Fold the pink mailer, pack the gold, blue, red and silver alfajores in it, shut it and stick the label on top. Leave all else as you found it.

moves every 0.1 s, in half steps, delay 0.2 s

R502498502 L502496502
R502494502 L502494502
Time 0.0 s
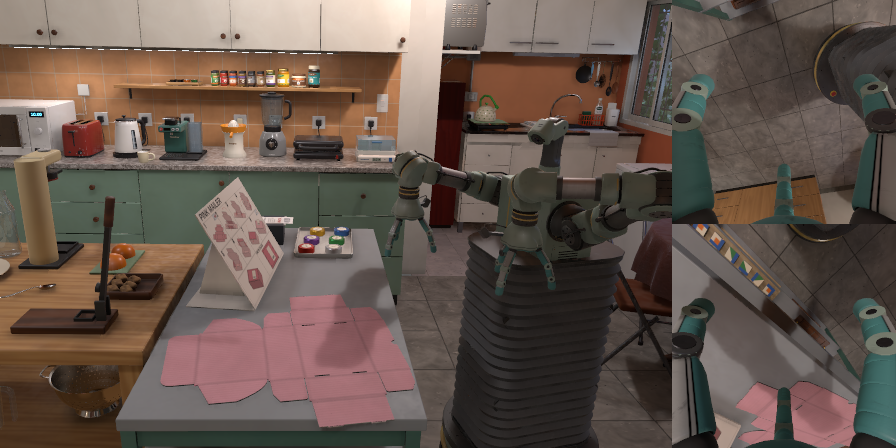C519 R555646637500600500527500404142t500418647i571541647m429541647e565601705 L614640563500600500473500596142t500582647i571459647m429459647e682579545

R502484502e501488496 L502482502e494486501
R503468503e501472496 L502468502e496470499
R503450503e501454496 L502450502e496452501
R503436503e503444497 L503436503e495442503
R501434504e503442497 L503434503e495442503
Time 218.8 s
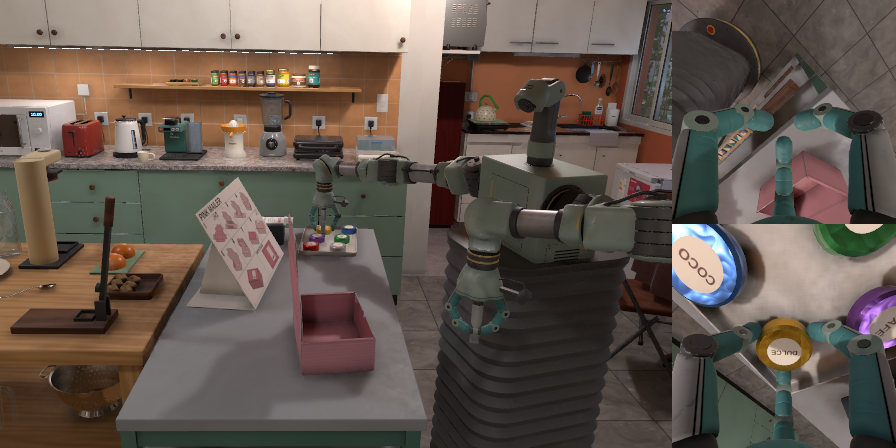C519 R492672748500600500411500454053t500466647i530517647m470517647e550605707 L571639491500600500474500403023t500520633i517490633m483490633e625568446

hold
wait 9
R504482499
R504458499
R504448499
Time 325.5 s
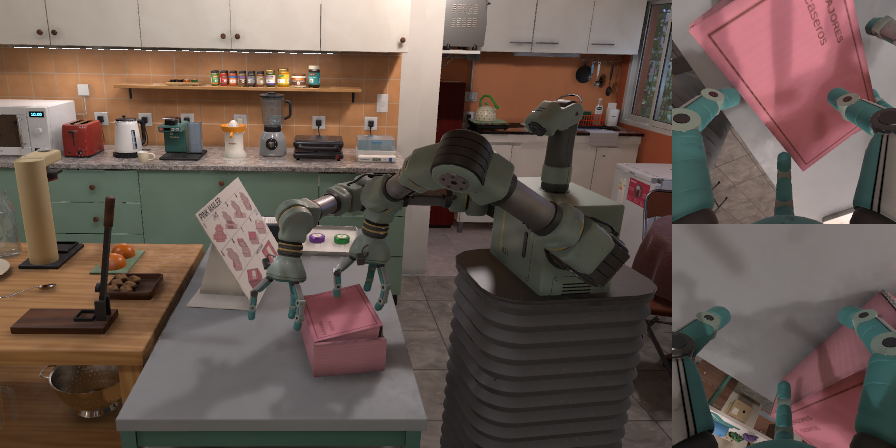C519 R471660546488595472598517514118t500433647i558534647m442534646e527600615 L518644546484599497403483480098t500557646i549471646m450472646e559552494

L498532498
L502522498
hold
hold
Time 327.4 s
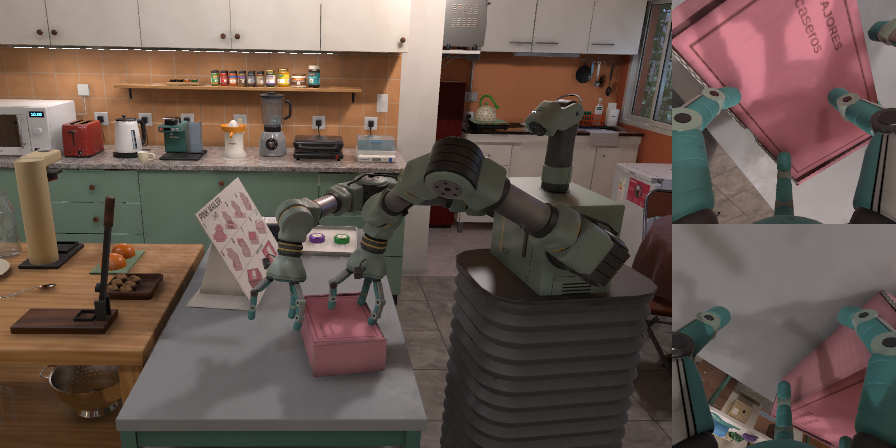C519 R471660546488595472598517514118t500433647i558534647m442534646e527600614 L515652545477597495405476481098t500557646i550472647m451472646e556556496

L502502498
L502492498
L500478498
L500456498500500498500i500499500
L498440500501500494500
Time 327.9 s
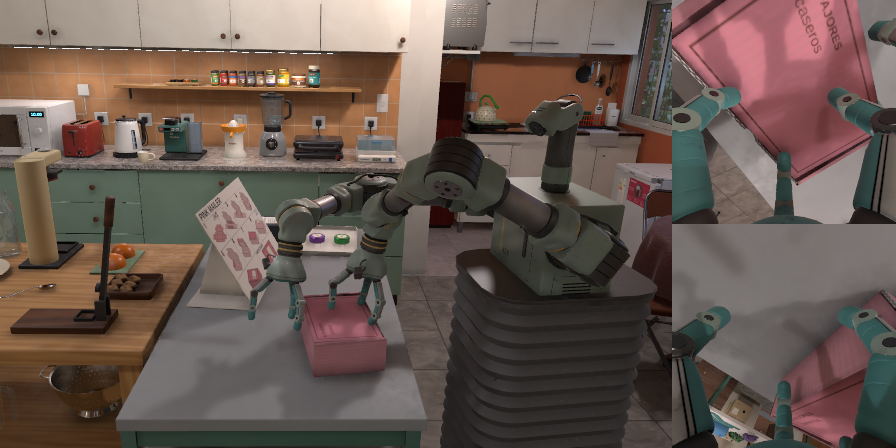C519 R471660546488595472598517514118t500433647i558534647m442534646e527600614 L515652545477597495405477481098t500557646i549472647m451472646e556556496

L500450500
hold
L502488500
hold
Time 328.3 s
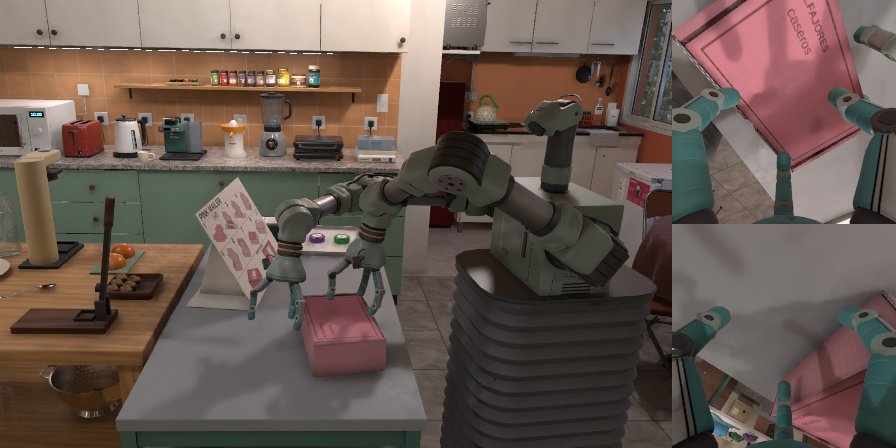C519 R471660546488595472598517514118t500433647i558534647m442534646e527600615 L515646545479598496404478481098t500557646i549471647m451471647e559553494

hold
hold
R502456502502496502500t500508500i493496500m508495500 L504470499
R498418508502492502500t500512500i490494500m511494500 L501446494
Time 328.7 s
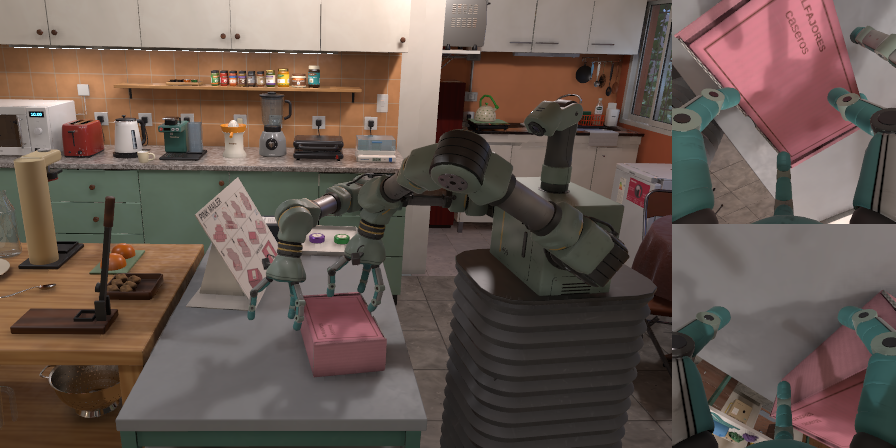C519 R471660546488595472598517514118t500433647i558534647m442534646e527600615 L514644545480598496404479481098t500557646i549471647m451471647e559553494

R498388518503488505500i490494500m511494500 L493438474
R499390533505488507500t500506500i490494500m511494500 L485452446498500498500
R503408562510486512500t500504500i489494500m511494500 L474478414
R505430583513486517500t500504500i489494500m511494500 L463496390497502495500
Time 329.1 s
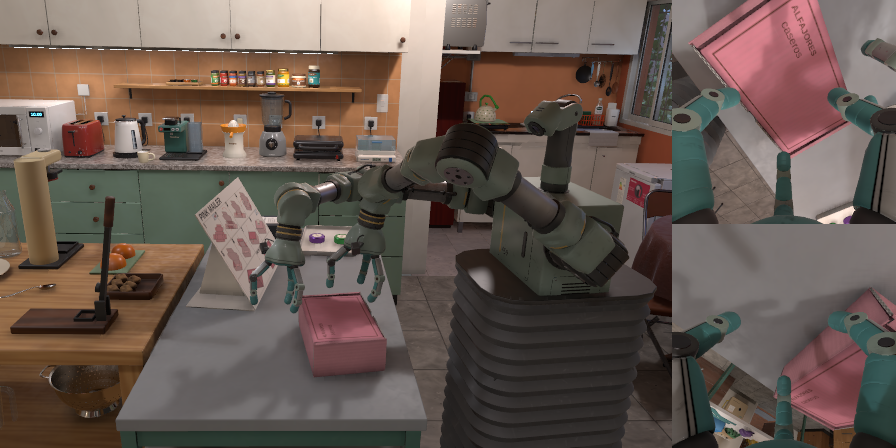C519 R470648548487595472597518519096t500444647i549528647m452528646e527594615 L514636543480598496404479481098t500557646i549471647m451471647e561550493

R505458573511488515500t500506500i490494500m510494500 L457508376
Rt500508500i490494500m510494500 L458510372497502495500
Rt500511500i490494500m510494500 L459510370497502497500e504542427
Rt500512500i489494500m510494500 L459510368497502497500e502552427
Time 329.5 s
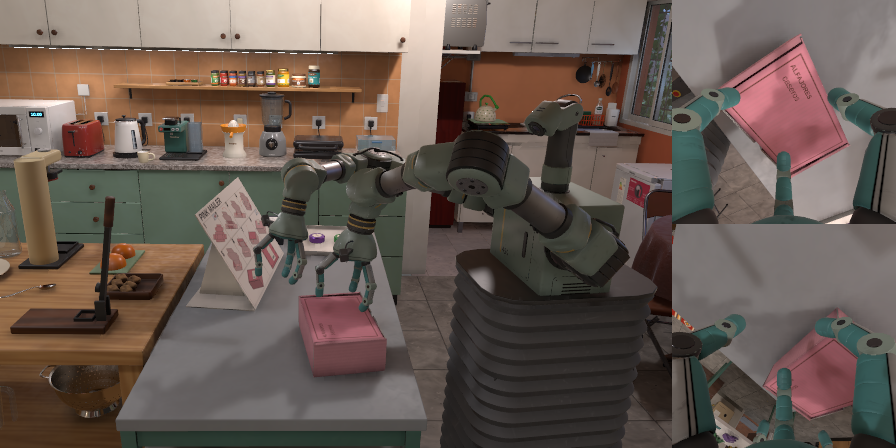C519 R470637559482595476593525526077t500448647i538522647m463522646e529584625 L509635528482598495404481482098t500557646i549471647m451471647e564551482

Rt500512500i490495500m508495500 L457510368497502497500e501558431
Rt500512500i495498500m504498500 L459510368497502495500e498556442
Rt500509500i499499500m501500500 L459510370495502495500e497560448
Rt500507498i490494497m510494497 L458508372
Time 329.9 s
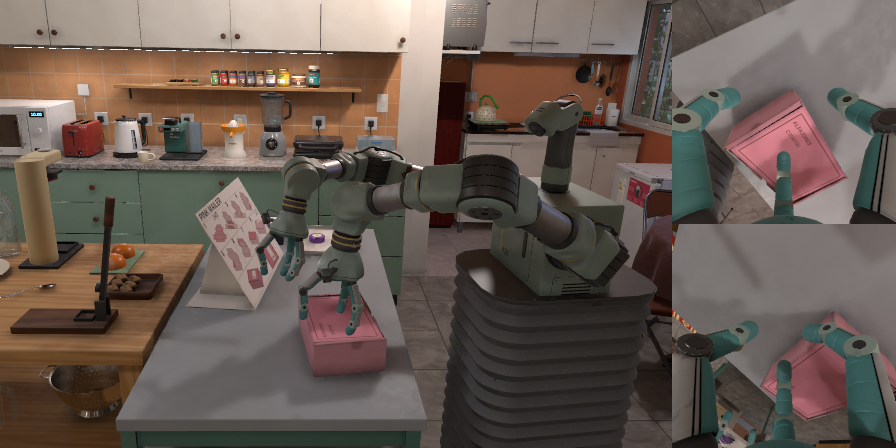C519 R470637560481595477593525528047t500464647i525515647m475515646e529584626 L500638503484599494403483483098t500557646i549471647m451471647e565558469

Rt500503500i498499500m501499500 L458510372495502497500
Rt500507498i492495497m507495497 L461508379497502497500
Rt500514495i486491493m514492493 L474506412
Rt500501501i503502501m497502501
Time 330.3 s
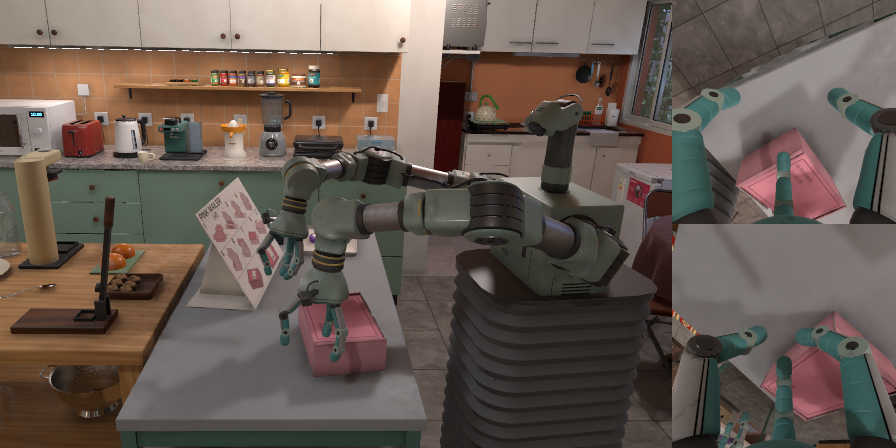C519 R470637560481595477593525528034t500472646i520512646m480512645e529584626 L493640481487599492402486485098t500557646i549471647m451471647e566566461

Rt500496502i507504503
hold
hold
hold
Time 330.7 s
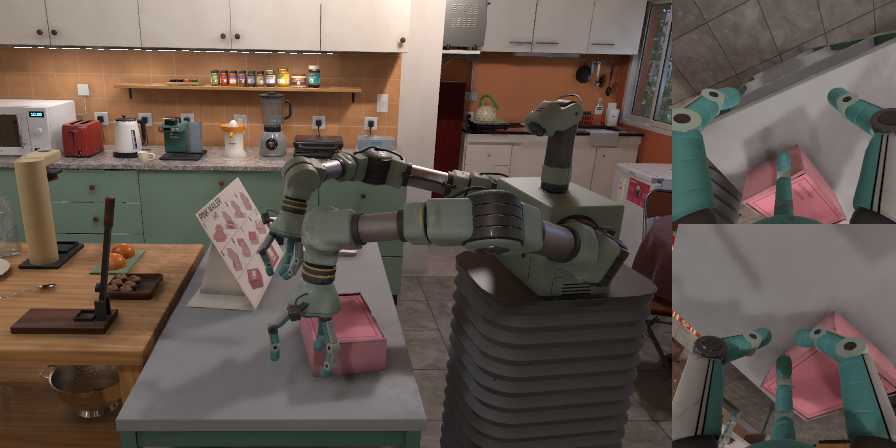C519 R470637560481595477593525528028t500477646i518510645m482511645e529584626 L490641473488599492402487485098t500557646i549471647m451471647e565569459

hold
hold
L501496504
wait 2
L503498503
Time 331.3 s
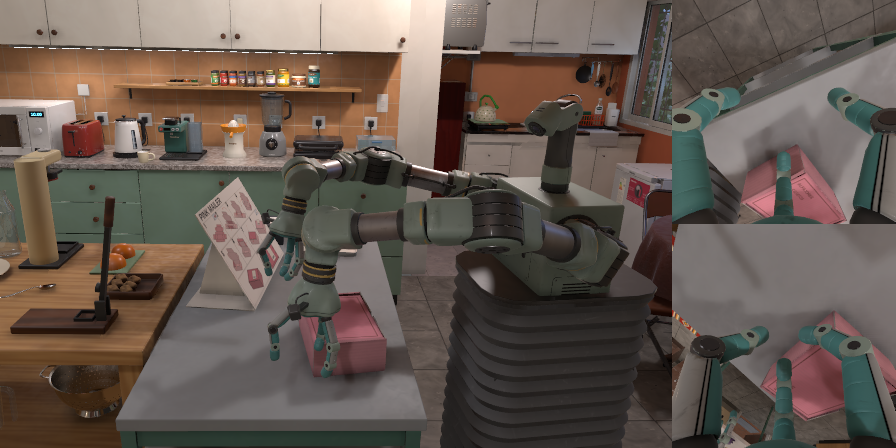C519 R470637560481595477593525528037t500474646i523513647m477513646e529584626 L490641473487599491402486485098t500557646i549471647m451471647e565569459

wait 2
B499497501
B497487502
B493472504
B489458507
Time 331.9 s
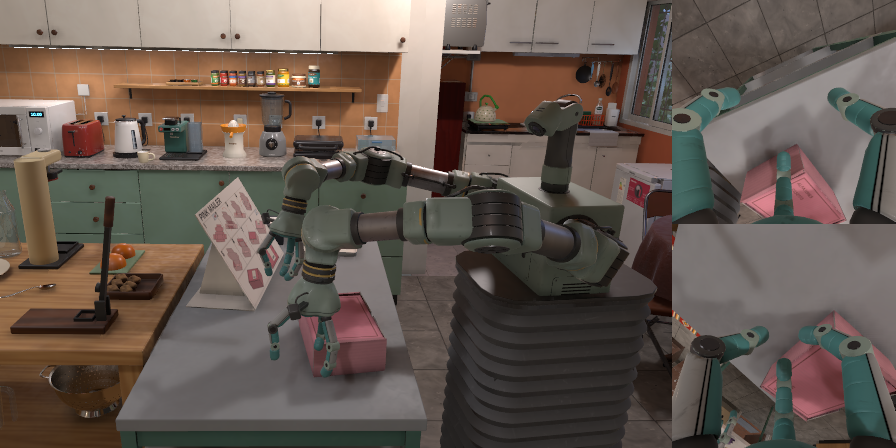C519 R470637560481595477593525528037t500474646i523513647m477513646e529584627 L490641473487599491402486485098t500557646i549471647m451471647e565569460

B486448509
B485442509
B485440509
B486443509
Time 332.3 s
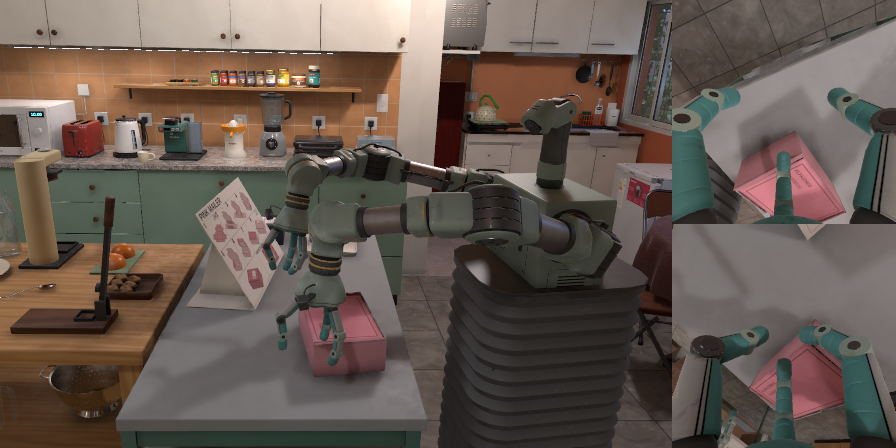C519 R471637573481595477592525529037t500474646i523513647m477513646e530584642 L493641486488599491402486483098t500557646i549471647m451471647e569569474

B488450509
B490462507
B493475504
hold
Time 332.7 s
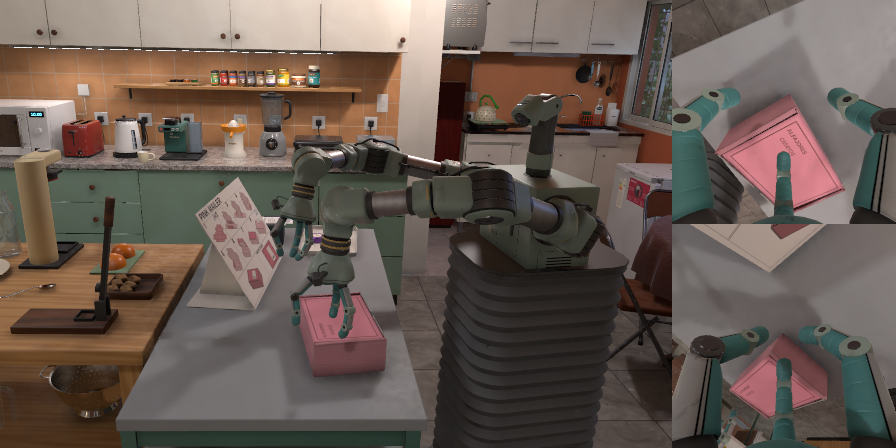C519 R474637594482595476591525532037t500474646i523513647m477513646e530584661 L498640508488599490403486481098t500557646i549471647m451471647e573570497

hold
hold
hold
hold
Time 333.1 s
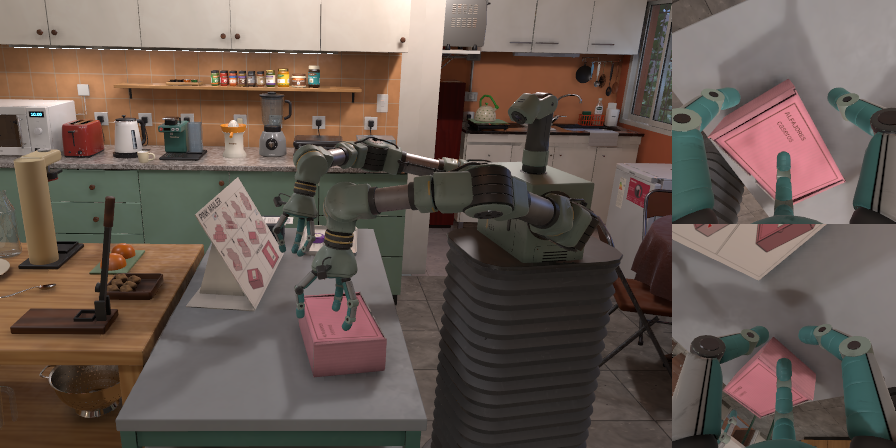C519 R474637599482595476591525532037t500474646i523513647m477513646e530584667 L499640513488599490403486480098t500557646i549471647m451471647e575570503

hold
hold
hold
hold
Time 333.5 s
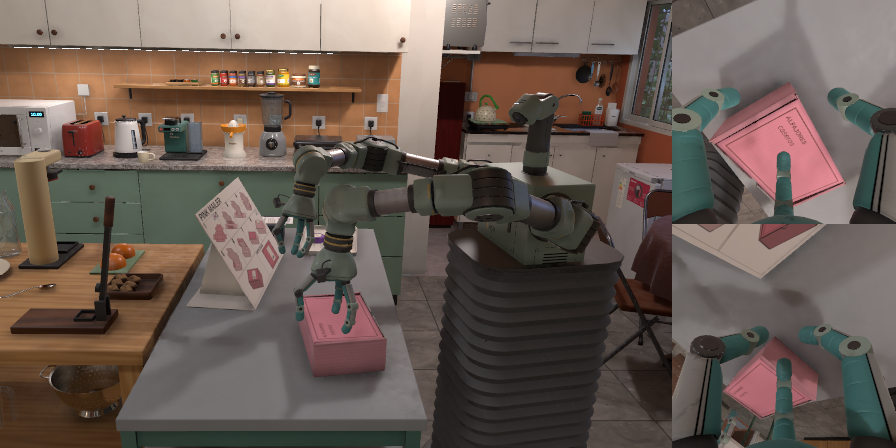C519 R474637598482595476591525533037t500474646i523513647m477513646e530584667 L499641512488599491403486480098t500557646i549471647m451471647e575569502

hold
hold
hold
R503498513
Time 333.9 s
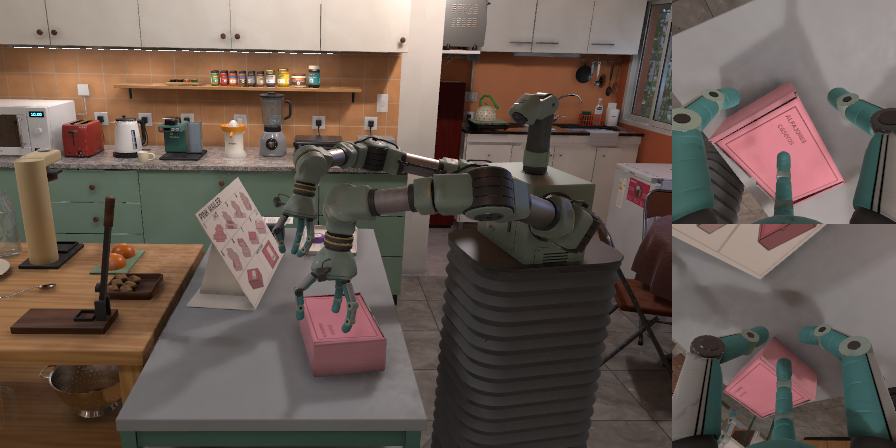C519 R474637598482595476591525533037t500474646i523513647m477513646e530584667 L499641512488599491403486480098t500557646i549471647m451471647e575569503

R508500559503496507500
R510504613508492512500 Le491514502
R513506656511490517500
R516506673513490517500
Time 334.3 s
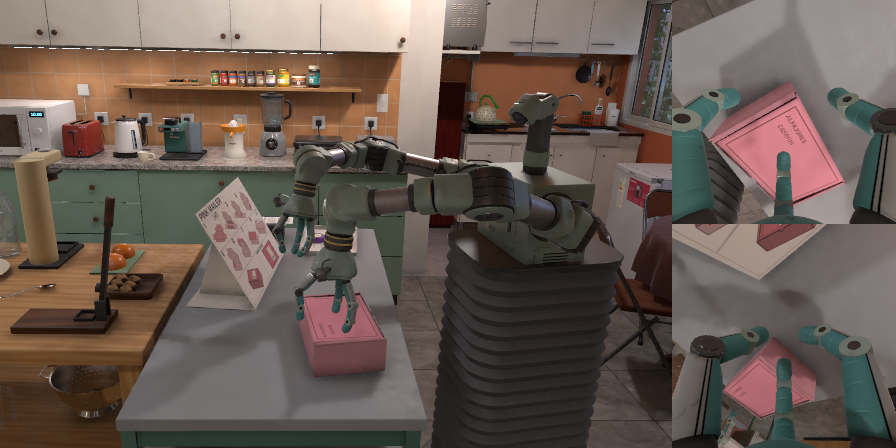C519 R474637600482595476591526533037t500474646i523513647m477513646e530584670 L499641512488599491403486480098t500557646i549471647m451471647e575569502

R515506675513488517500 Le492514500
R516508673515488517500
R516508671516486522500
R516512671517484524500
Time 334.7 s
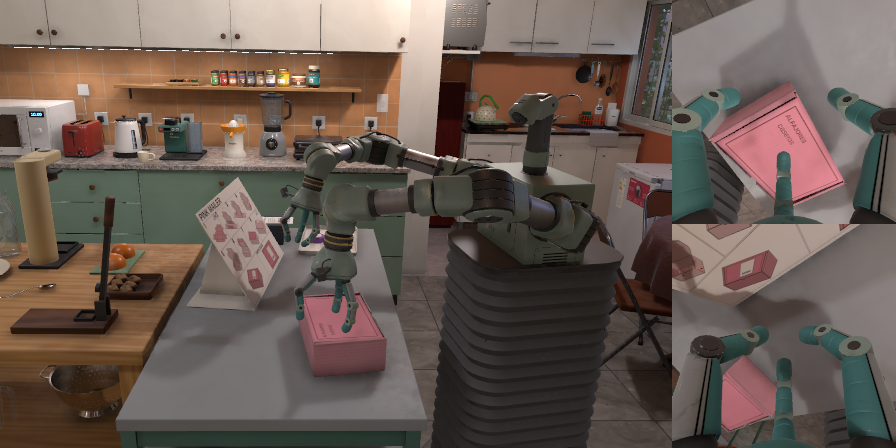C519 R476638627473594481586532540037t500474646i523513647m477513646e536583694 L499640513488599491403486480098t500557646i549471647m451471647e575570502

R516512673520482529500
R516512673522482529500
R516512671522480531500
R516512671522480531500
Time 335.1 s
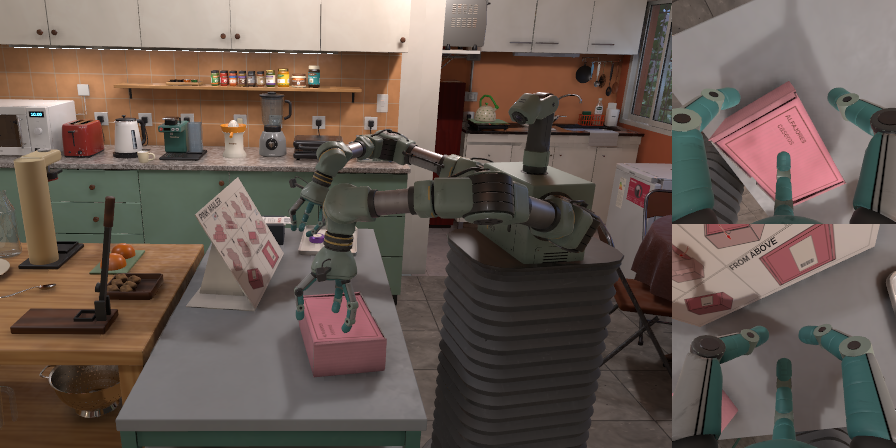C519 R477640656462591487577539551037t500474646i523513647m477513646e548585717 L499641513488599491403486480098t500557646i549471647m451471647e575571501

R513512668523480534500
R509512668525480534500 L502498500
R499516664526476538500
R490518659530474541500
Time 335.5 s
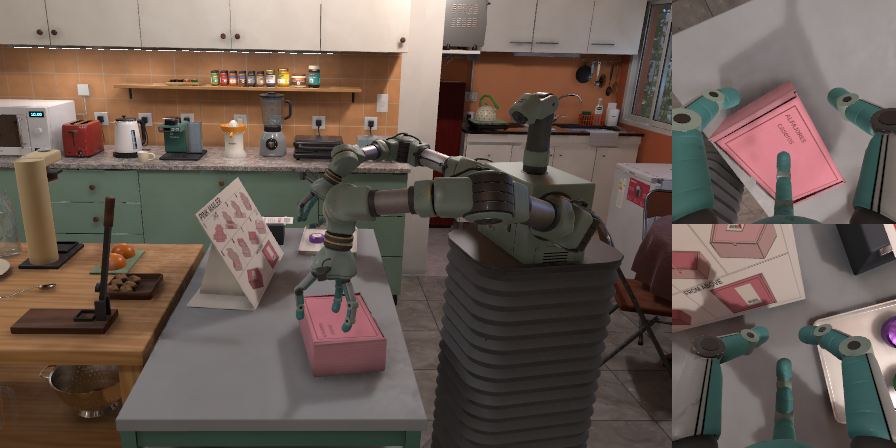C519 R479642686446584493562545564037t500474646i523513647m477513646e565592735 L499640513488599491403486480098t500557646i549471647m451471647e575571501

R485520656531472546500
R480522647531474544500 L504496499
R473538617525480536500
R465550576517486524500
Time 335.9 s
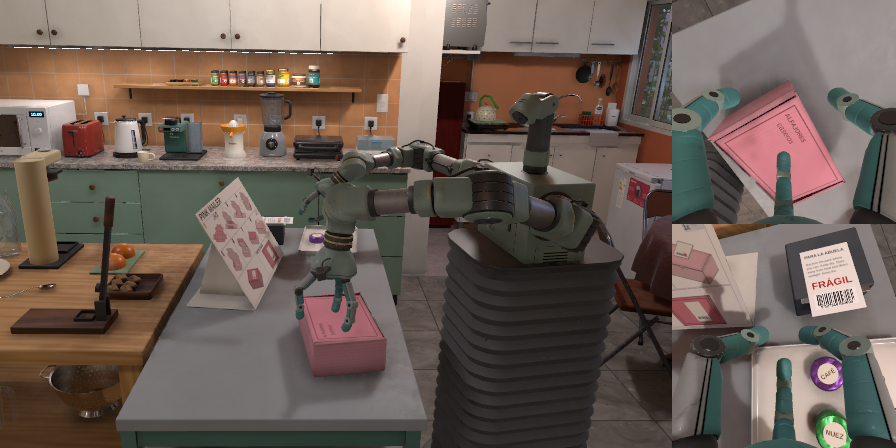C519 R477645710431573496544546577037t500473646i523513647m477513646e582600746 L499640513488599491403486480098t500557646i549471647m451471647e574571502

R472544537509492514500
hold
hold
L504498499
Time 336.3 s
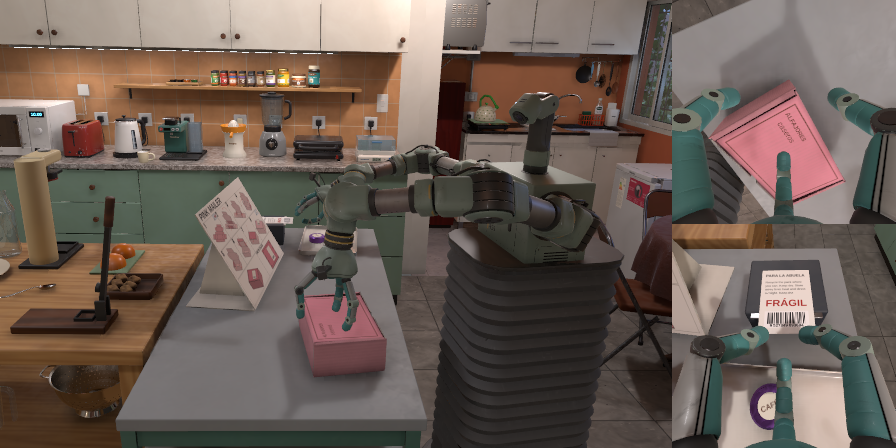C519 R471653729419558496525541588037t500473646i523513647m477513646e586603748 L499640513488599490403486480098t500557646i549471647m451471647e575571502

hold
hold
hold
hold
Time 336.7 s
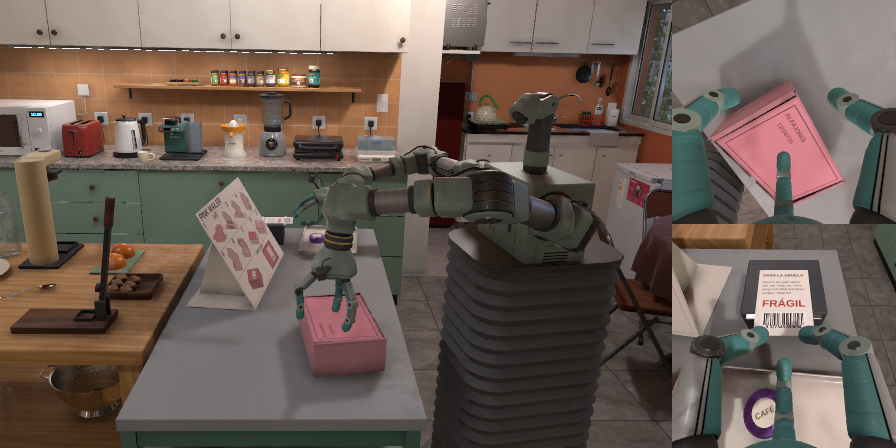C519 R470654729418557496524541588037t500473646i523513647m477513646e586604748 L499640513488599491403486480098t500557646i549471647m451471647e575571501

R499496496 L503500497
hold
hold
hold
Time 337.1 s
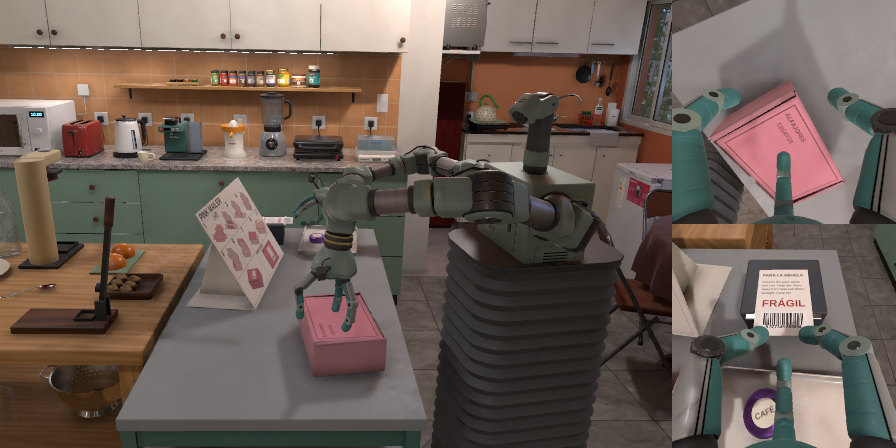C519 R470654729418557496524541588037t500473646i523513647m477513646e586604748 L499640513488599491403486480098t500557646i549471647m451471647e574571502

hold
R480498496
R460498495e449488479 Le495504505
R446498494
R450496495
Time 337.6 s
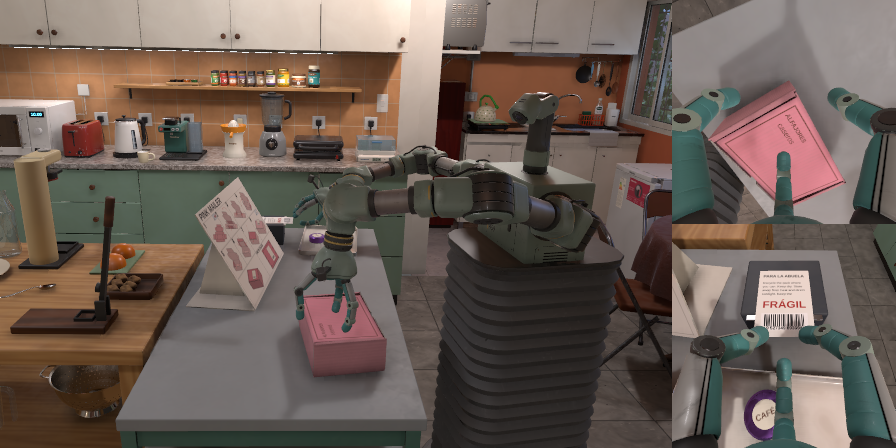C519 R469654729418557496524541588037t500473646i523513647m477513646e585604747 L499640513488599491403486480098t500557646i549471647m451471647e575571501

R464496496
R480496498
R492496498
hold
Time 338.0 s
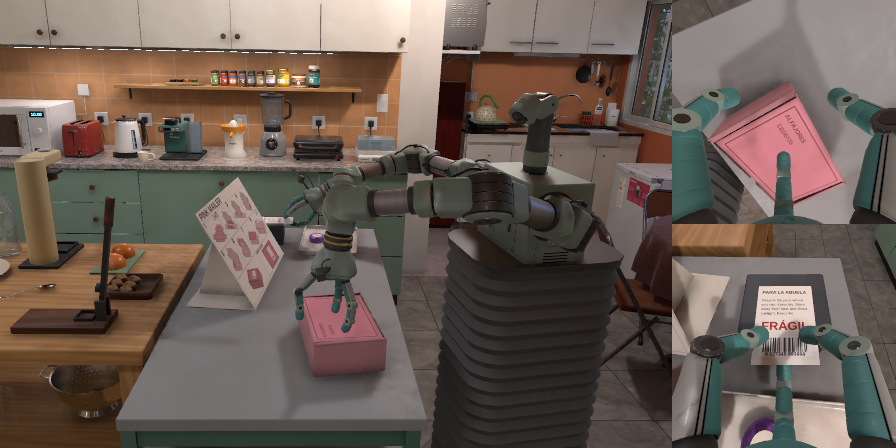C519 R460654728418557496524541588037t500473646i523513647m477513646e576602743 L499641513488599491403486480098t500557646i549471647m451471647e575571502

hold
R502496498 L503498497
hold
hold
R506496499t500505500i496497500m504498500
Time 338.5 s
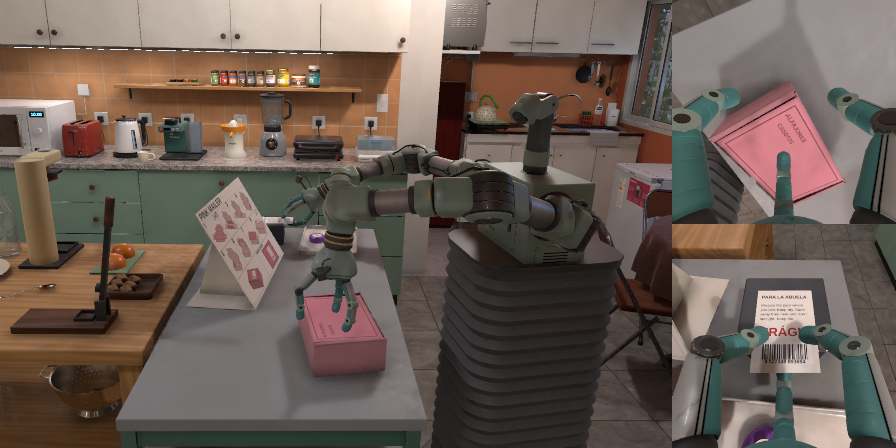C519 R459654729418557496524541588037t500473646i523513647m477513646e575602743 L499640513488599490403486480098t500557646i549471647m451471647e575571501

R511496498
R511494498t500505500i495497500m504498500
R511494498t500505500i495498500m504498500
R509492498t500505500i495498500m504498500
R509494498t500505500i495498500m504498500
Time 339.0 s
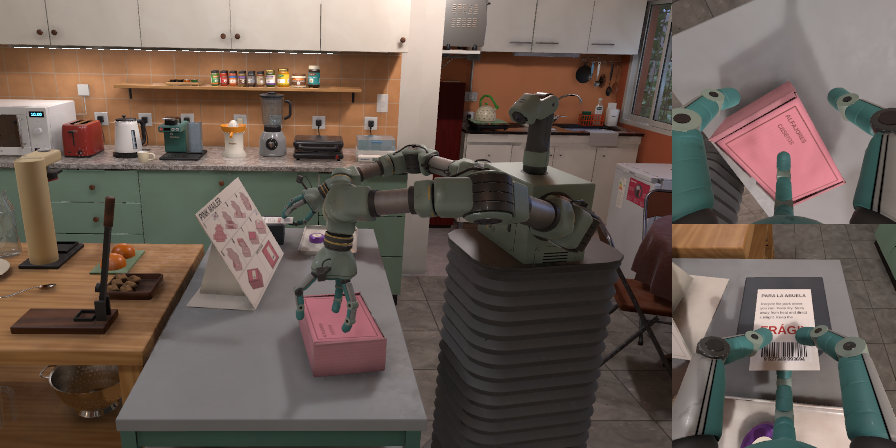C519 R460654729418557496524541588029t500478646i519511647m480512646e576602743 L499640513488599491403486480098t500557646i549471647m451471647e575571501

R509492498t500505500i495497500m504497500
Rt500505500i495497500m504497500
R507492497t500505500i495497500m504497500
R507492497t500505500i495497500m504498500
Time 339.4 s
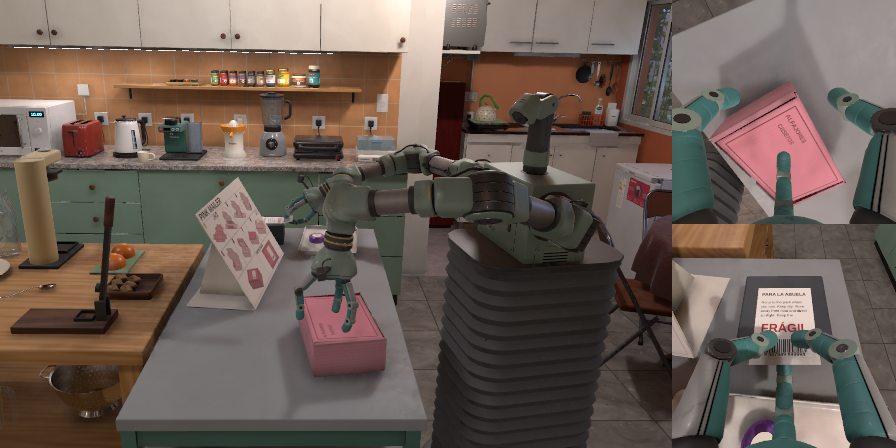C519 R461654729418557496524541588018t500484646i514508647m484509646e577602744 L499640513488599491403486480098t500557646i549471647m451471647e575571501

Rt500505500i495497500m504498500
R504492499t500505500i495497499m504498500
Rt500505500i495497499m504497500
Rt500504500m504497500
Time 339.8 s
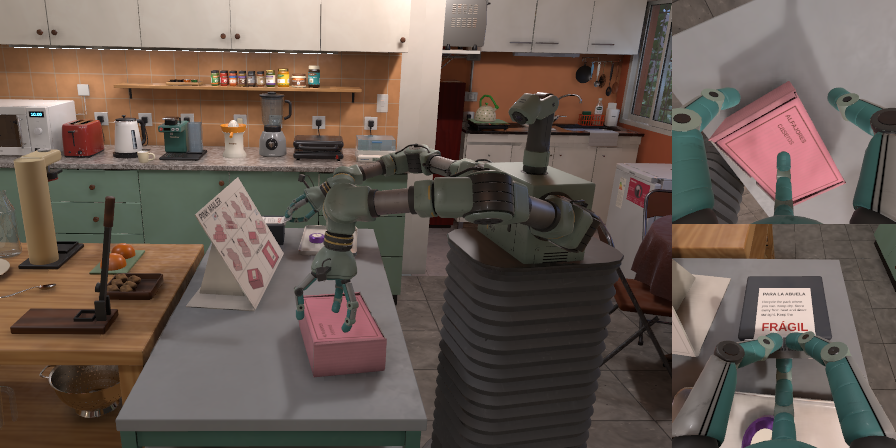C519 R461653729418557496524541588006t500490647i508505647m489507647e578602744 L499640513488599491403486480098t500557646i549471647m451471647e575571501

Rt500501499m505497499
R502494498t500506497i492495496m508496496
R502486498t500517490i479488485m520489486
R502476498500500498500t500526482i469482472m531483473
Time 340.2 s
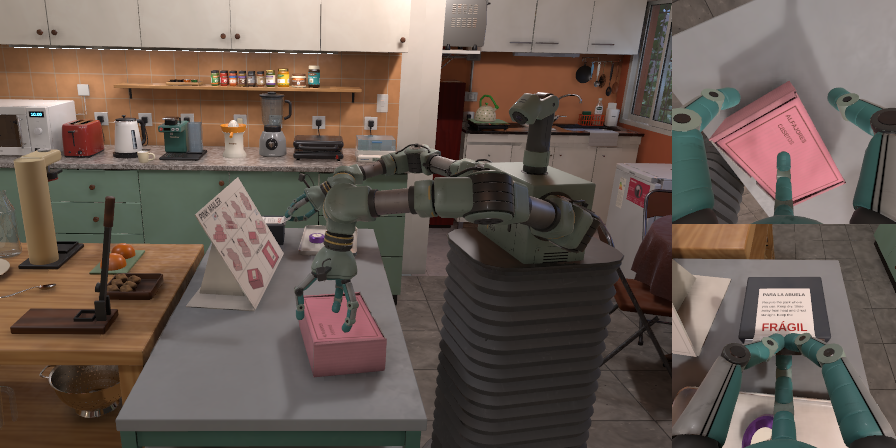C519 R462653729418557496524541588002t500492648i507504648m491505648e578602744 L499640513488599491403486480098t500557646i549471647m451471647e575571501

R502466498503500488500t500528480i466481467m533481469
R502464498503500478500t500525482i469482471m530483473
R501460496502500470500t500522485i472483475m527484477
R501460496501500466500t500519488i475485480m524486482
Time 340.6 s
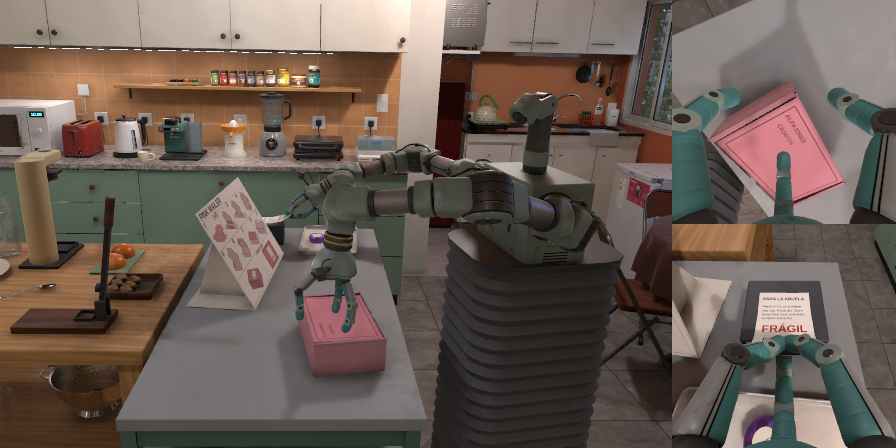C519 R461650729419559496525541588000t500495646i505504647m493504646e578601744 L499641513488599490403486480098t500557646i549471647m451471647e575571501

R501456496501500466500
R505454497501500466500
R507452497501500466500m524486481
R507448497501500466500
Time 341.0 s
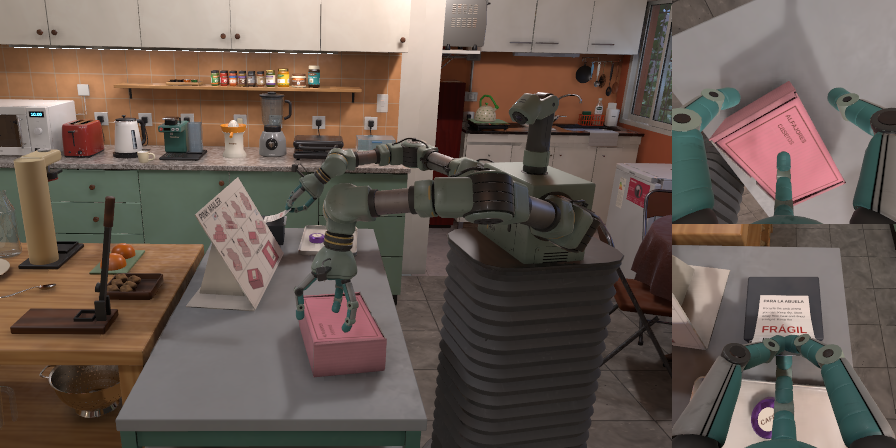C519 R461645729431572497532534588000t500495646i505504647m493504646e572596741 L499640513488599491403486480098t500557646i549471647m451471647e575571501

R511436496500500469500
R515428497502500474500
R513442497502500482500
hold
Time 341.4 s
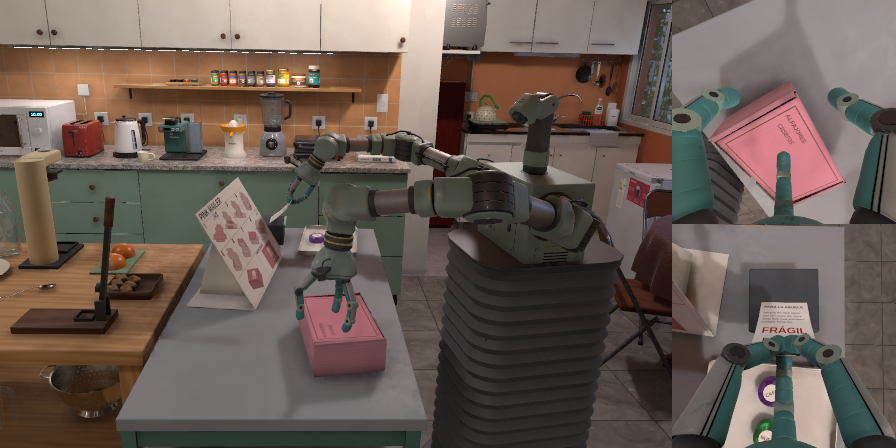C519 R462638729445583497537528589000t500495646i505504647m493504646e565589735 L499640513488599490403486480098t500557646i549471647m451471647e575571501

hold
R504494499
hold
hold
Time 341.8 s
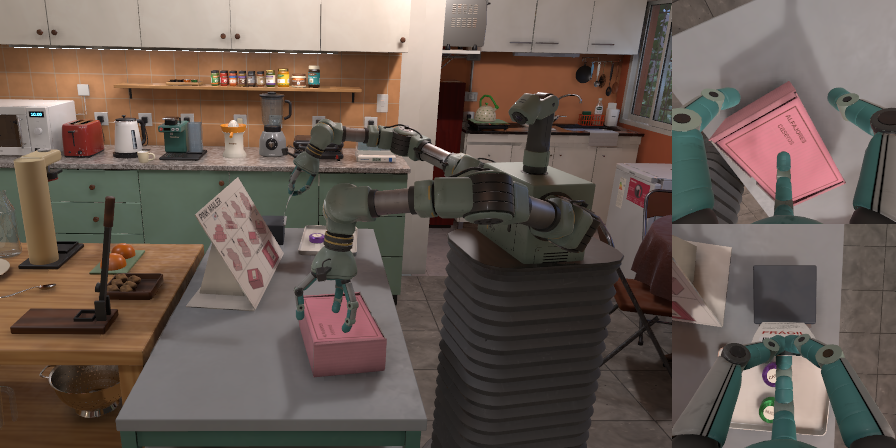C519 R464630729453588498540523589000t500495646i505504647m493504646e563584732 L499640513488599491403486480098t500557646i549471647m451471647e575571501

R511494457
R520492416500498500500e503484497
R528490381
R530490371500496500500
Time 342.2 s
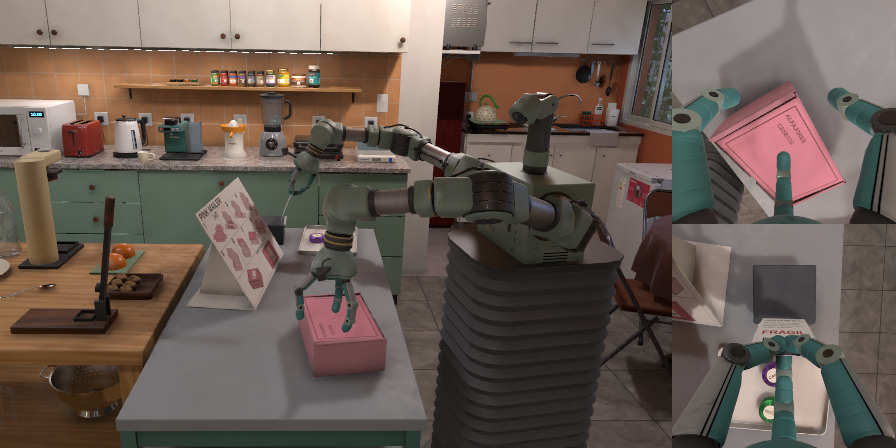C519 R464630728453588498540523589000t500495646i505504647m493504646e563584732 L499640513488599490403486480098t500557646i549471647m451471647e575571501

R530490369
R530490371
R530490371500496500500
R530490371
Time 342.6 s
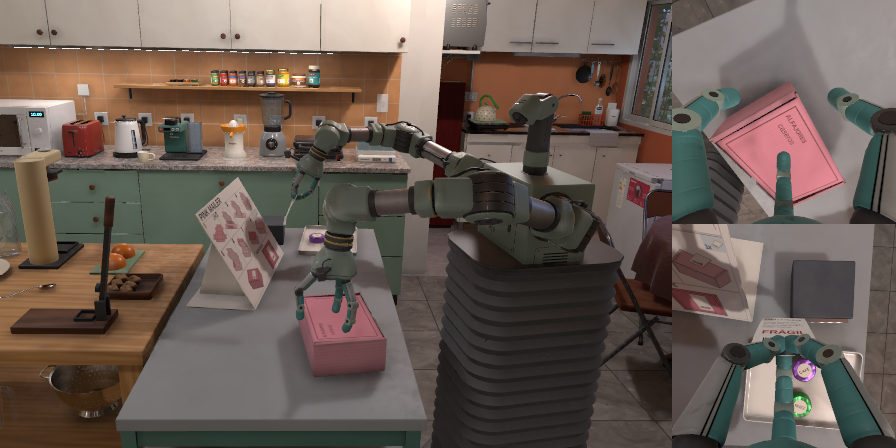C519 R468629710453588497539523589000t500495646i505504647m493504646e564581732 L499640512488599491403486480098t500557646i549471647m451471647e575571501

R532490372
R530490369500496500500
R530492369
R530494371498496500500e459472444
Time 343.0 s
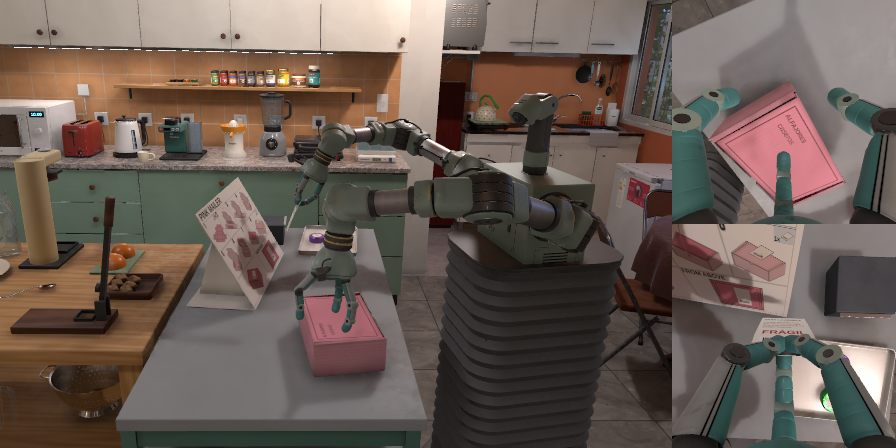C519 R472628689453588497537523590000t500495646i505504647m493504646e560577727 L499640513488599490403486480098t500557646i549471647m451471647e575571501

R530496371498496500500
R530496373
R532496372500496500500
R531498374
